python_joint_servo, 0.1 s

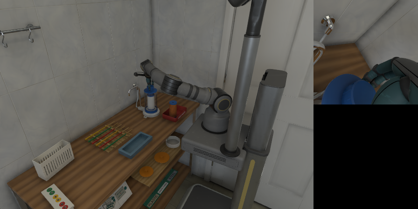R joints -44 67 -86 85 45 57 39, 563 -128 205, 1 -1 -100, 31 -95 1, 40, tips 8 11 104, 19 64 105, 3 64 106. Torso joints 570. Base. Camera -166 954 783, 47 -74 -48, -85 -52 -2
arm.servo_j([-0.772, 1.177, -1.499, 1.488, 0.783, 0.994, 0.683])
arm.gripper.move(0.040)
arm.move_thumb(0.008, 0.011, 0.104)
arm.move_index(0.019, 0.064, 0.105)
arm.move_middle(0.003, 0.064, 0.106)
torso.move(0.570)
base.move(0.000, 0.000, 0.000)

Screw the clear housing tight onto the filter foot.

arm.servo_j([-0.753, 1.205, -1.512, 1.441, 0.765, 1.058, 0.764])
arm.gripper.move(0.025)
arm.move_thumb(0.018, 0.046, 0.093)
arm.move_index(0.017, 0.042, 0.099)
arm.move_middle(0.003, 0.050, 0.102)
